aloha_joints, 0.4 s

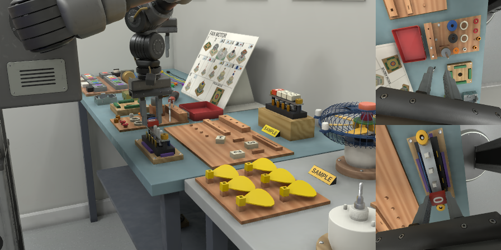R joints 106 -11 -110 119 -63 3 125, 330 30 932, 0 0 -100, -100 -6 0, 31. L joints 132 47 -126 120 -74 22 -131, 449 350 1074, 0 0 -100, -95 31 0, 24. Torso joints 748. Base. Camera 69 -1175 1274, 28 92 -28, 95 -30 -3
[2.298, 0.825, -2.198, 2.086, -1.292, 0.382, -2.293, 0.22, 1.842, -0.195, -1.915, 2.070, -1.100, 0.048, 2.175, 0.29, 0.748, 0.000, 0.000, 0.000]

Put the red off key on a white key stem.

[2.297, 0.822, -2.199, 2.077, -1.293, 0.385, -2.300, 0.22, 1.815, -0.201, -1.938, 2.052, -1.095, 0.028, 2.158, 0.01, 0.747, 0.000, 0.000, 0.000]
